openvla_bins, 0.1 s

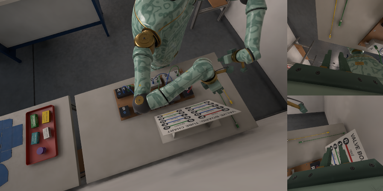R 384 -32 694, 67 38 64, 14 77 -62, 24. L 501 -234 865, -9 -16 98, -94 33 -4, 24. Base. Camera 1801, -7 -33 -94

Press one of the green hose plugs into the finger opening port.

128 128 128 128 128 128 55 129 134 139 128 128 130 55 128 128 128
